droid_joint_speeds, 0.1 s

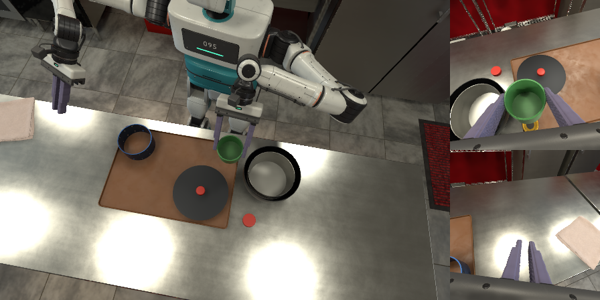R joints 137 74 -116 119 -105 80 59, 515 -388 1148, 64 -18 -75, -26 -96 0, 14. L joints 107 48 -76 129 -100 101 82, 451 183 1140, 59 5 -81, 7 -100 -1, 82. Torso joints 378. Camera 744 246 1883, -36 -10 -93, -34 94 3

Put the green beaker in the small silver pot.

[-0.03, 0.02, -0.02, 0.03, -0.05, -0.03, 0.03, 0.89, 0.70, 0.38, -0.67, 0.04, 0.04, 0.13, 0.48, 0.45, 0.020]
